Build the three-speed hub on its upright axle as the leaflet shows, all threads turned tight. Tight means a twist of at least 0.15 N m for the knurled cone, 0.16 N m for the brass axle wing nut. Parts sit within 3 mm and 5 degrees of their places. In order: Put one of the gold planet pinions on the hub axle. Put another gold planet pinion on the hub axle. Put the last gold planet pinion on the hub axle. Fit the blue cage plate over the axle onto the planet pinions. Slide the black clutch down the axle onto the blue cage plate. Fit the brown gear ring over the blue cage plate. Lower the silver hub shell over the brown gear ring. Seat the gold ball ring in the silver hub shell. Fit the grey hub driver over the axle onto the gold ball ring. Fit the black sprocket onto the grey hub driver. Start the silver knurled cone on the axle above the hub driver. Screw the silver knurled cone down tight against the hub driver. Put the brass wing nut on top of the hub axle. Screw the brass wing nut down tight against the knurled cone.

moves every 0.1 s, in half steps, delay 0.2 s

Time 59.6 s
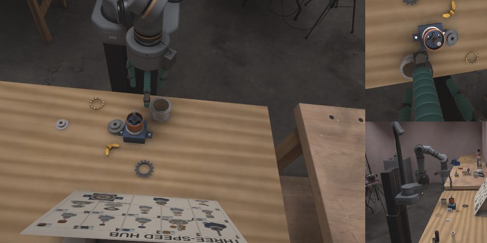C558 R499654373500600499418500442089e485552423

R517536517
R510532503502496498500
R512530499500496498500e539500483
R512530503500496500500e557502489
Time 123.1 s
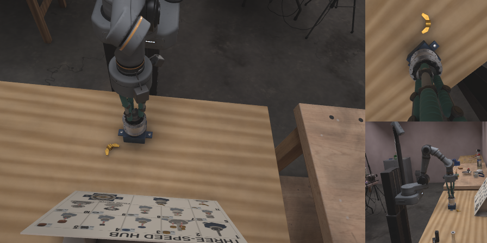C558 R486663355500600500403500524024e488554403

R504500502498614498500
R504500502498614500500
R504500502500614500500
R504500502500614500500
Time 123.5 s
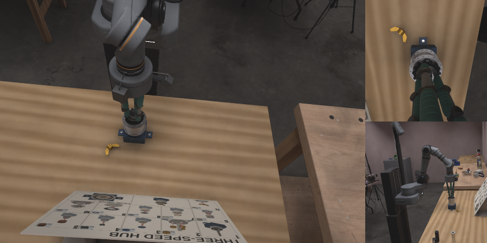C558 R486663355500600499443500582024e490554403

R504500502500614498500
R504500502500612498500
R504500502500612500500
R504500502500614500500
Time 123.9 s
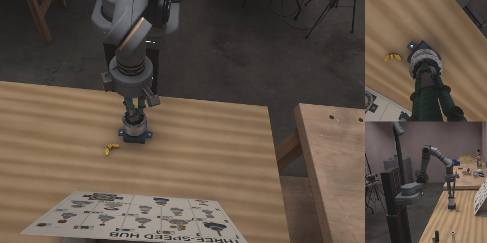C558 R486663355500600499532501595024e492555403

R504500502500614500500
R504500502500590500500
R504500502500544500500
hold
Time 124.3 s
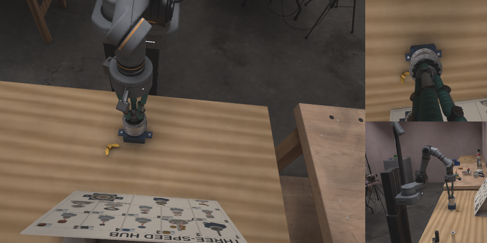C558 R486663355499600500591501542024e494556404

R504500502500502498500
hold
hold
R504500502500500500510
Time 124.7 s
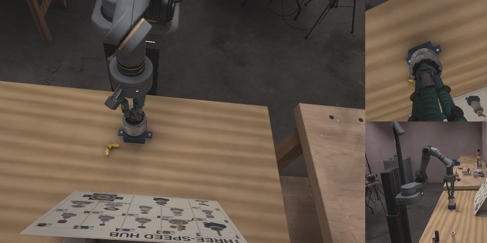C558 R486663355499600500595501532024e494556404

R504500502500500500507
hold
hold
R500500500500480498500
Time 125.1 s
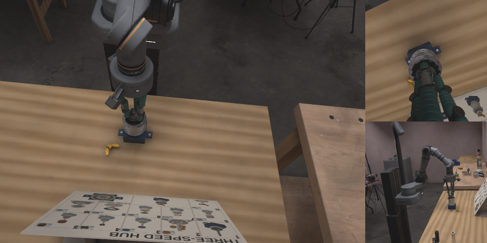C558 R487663355499600500595501532031e494556404

R500500500500440500500
R500500500500412500500
R500500498500404500500
R500500500500402500500
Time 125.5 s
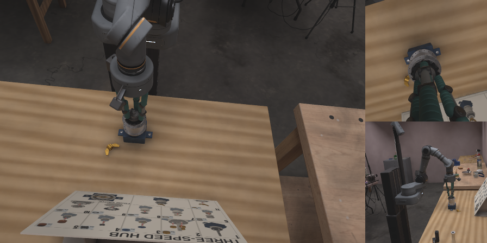C558 R487663355500600499587500550031e494556404

R500500500500402500500
R500500500500402500500
R500500500502400500500
R500500500502402500500e496500498
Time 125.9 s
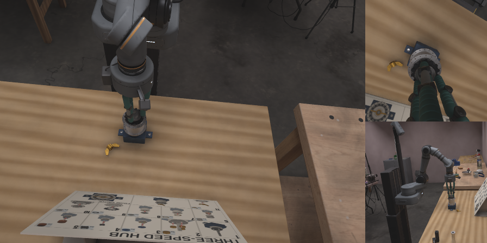C558 R487663355500600499524501597031e492555404

R500500500500402500500
R500500500500402500500
R498500500500402500500
R498500498500402498500
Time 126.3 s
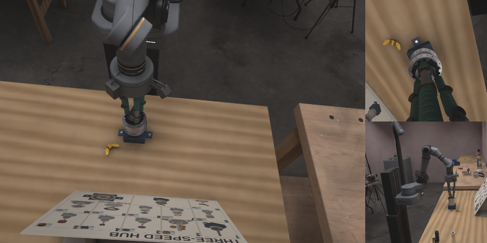C558 R487663355500600499461500592031e491555404

R500500500502402498500
R500500502502402500500
R500500500500402500500
R500500500500424500500
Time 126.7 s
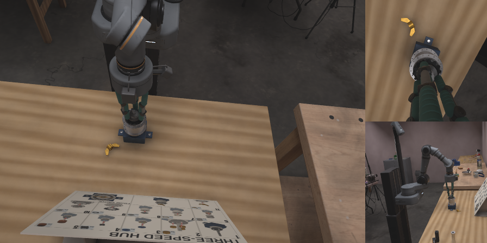C558 R487663355500600499410501543031e488554403

R500500500500462500500
hold
hold
R500500500500502500485
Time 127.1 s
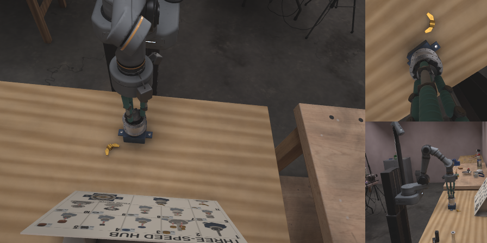C558 R487663355500600499400500491031e486554403

hold
hold
hold
hold
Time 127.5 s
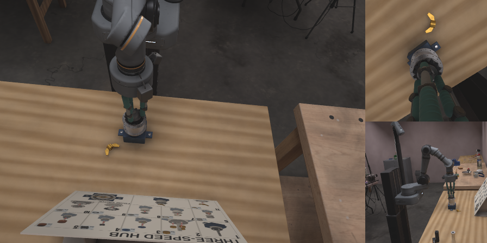C558 R487663355500600499400500491027e486554403

hold
hold
hold
R504500502500522500500
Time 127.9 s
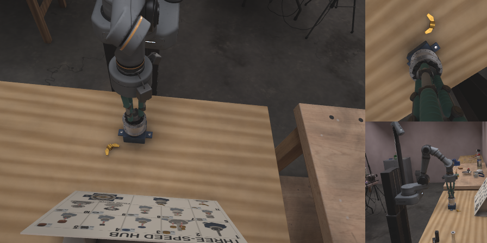C558 R487663355500600499400500492024e486554403

R504500502500564498490
R504500502500594498500
R504500502500604500500
R504500502500604500500
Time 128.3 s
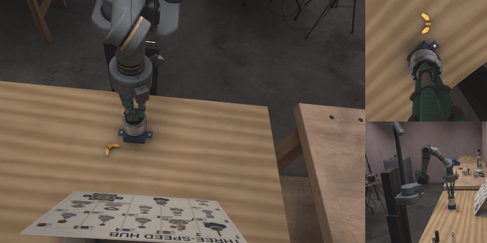C558 R486663355500600499402500522024e487554403

R504500502500606498500
R504500502500606498500
R504500502500606500500
R504500502500604500500
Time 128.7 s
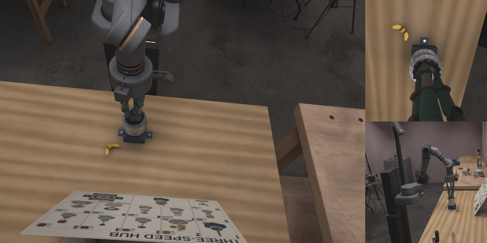C558 R486663355500600499444500583024e490554403

R504500502500606500500
R504500502500606500500
R504500502500606500500
R504500502500582500500
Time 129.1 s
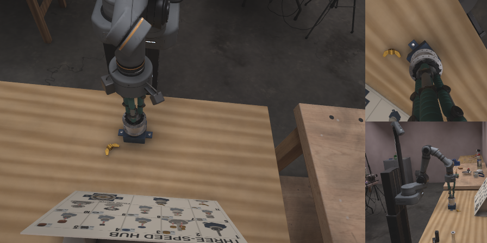C558 R486663355500600500518500598024e492555403

R504500502500542500500
hold
hold
R504500502500524498500
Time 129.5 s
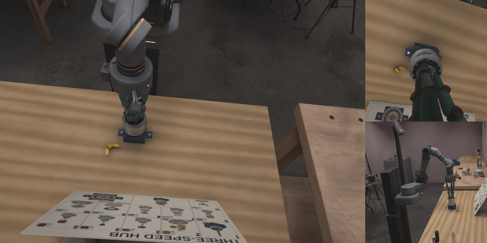C558 R486663355499600500559501581024e493555403

R504500502500540498500
R504500502500530500500
hold
hold
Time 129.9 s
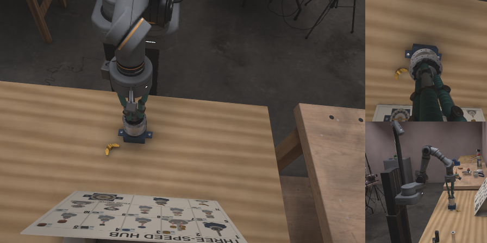C558 R486663355500600500570500572024e493555404

R504500502500504500512
hold
hold
hold
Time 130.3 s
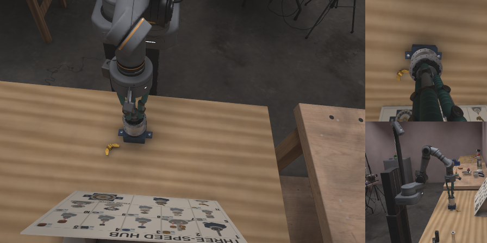C558 R486663355499600500573501569025e493555404

hold
hold
R500496500
R500480500
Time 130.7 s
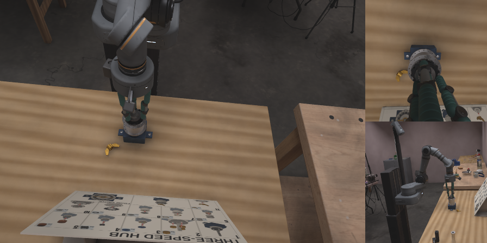C558 R487663355499600500573501568036e493555404

R498460498
R491446491498498498500
R484448479496494498494
R467472461492490499500
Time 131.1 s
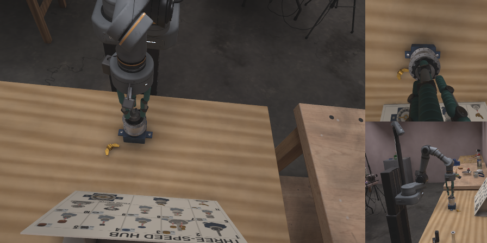C558 R487657355500600499573501568036e493554407

R454504446492486499490
R454540446498488500500
R465568459502490502500
R480586478504494502500
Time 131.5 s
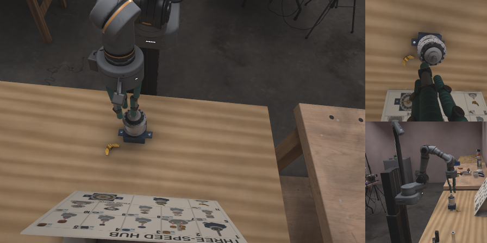C558 R481652348501600495569504573025e490554405

R493594493504496500500
R498596500504498500500
R500590502
R502570502500500502500
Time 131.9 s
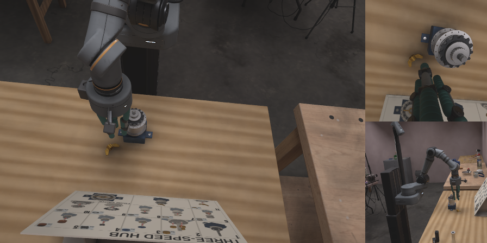C558 R475669342501600498565501576026e485560389

R502544502
R500524502500500500500
R500512500
hold
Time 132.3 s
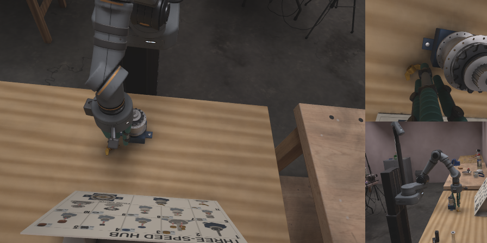C558 R475685342500600500564500577026e483567380

R500502500
hold
hold
R498514502500498500497
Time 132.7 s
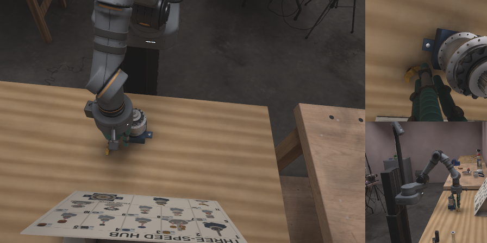C558 R475686342500600500564500577026e483568379

R496530502500496500500e499518490
R498532502
R500526502
R500516500
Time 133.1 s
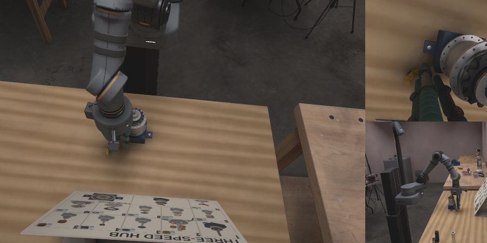C558 R475691342500600500563500578026e483571377

R500510500
R500504500
hold
R500500500500500500487
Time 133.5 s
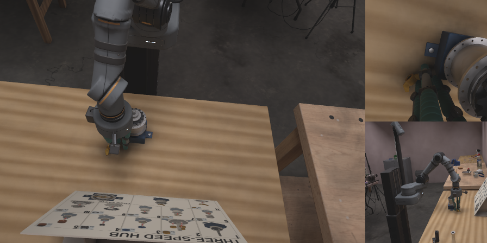C558 R475694342500600500563500578023e483572376

hold
hold
hold
hold
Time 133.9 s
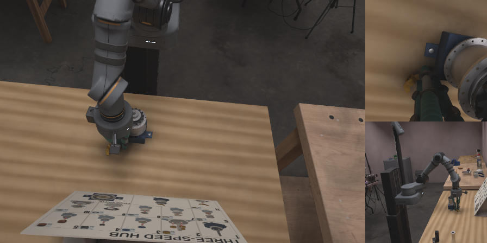C558 R475694343500600500563500578013e483572376

R500500500500500500496
hold
hold
R500478498498500498500
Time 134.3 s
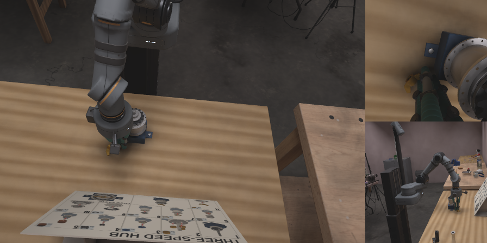C558 R475694343500600500563500578012e483572376

R500452498494500494500
R502426500487500485500
R504414502480500478500
R504420502476500474500
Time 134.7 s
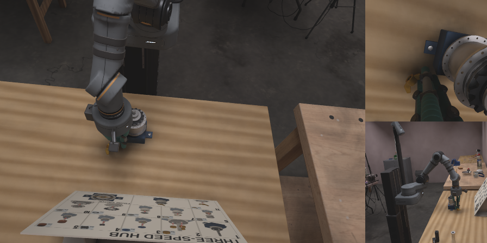C558 R475687342503600496563501578012e482566383

R506434502476500472500
R508448503476500472500
R510454503476500472500
R508458503476500472500
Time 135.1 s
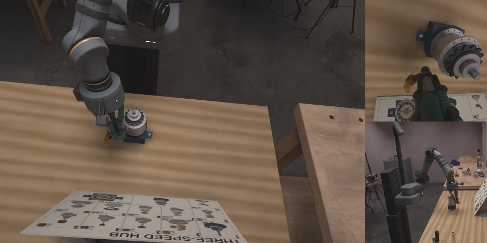C558 R476672343519596481563503577012e479559394

R508462503476498474500
R508464503474498474500
R510466505474500474500
R511468507476500474500
